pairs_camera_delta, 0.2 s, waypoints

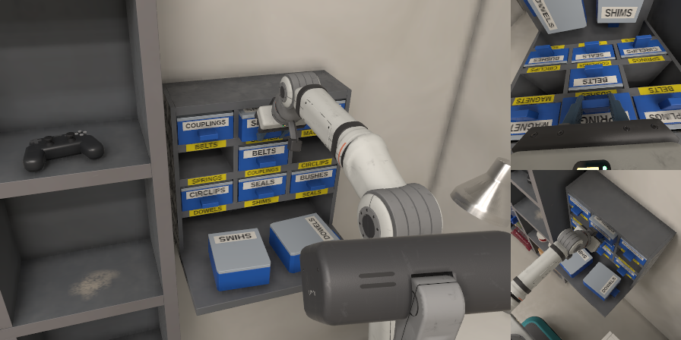R 38 -87 1146, -23 32 92, -95 14 -29, 44. Base. Camera 868, 3 -86 -51

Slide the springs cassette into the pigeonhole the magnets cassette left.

position x=+17 y=+25 z=-42 rotation rx=+0.4 ry=-0.3 rz=-0.4 grip=-11 | base forward=+0 left=+0 turn_left=+0.0
